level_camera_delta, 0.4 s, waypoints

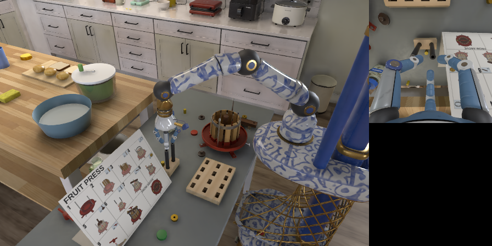R -81 737 829, 0 100 -1, -85 0 -53, 34, tips 0 -25 147, 21 12 146, -22 12 147. Base. Camera 1703, -1 61 79, 100 1 0

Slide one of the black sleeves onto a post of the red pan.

R494549497500499501501t500500500i500500500m500500500 B500500500
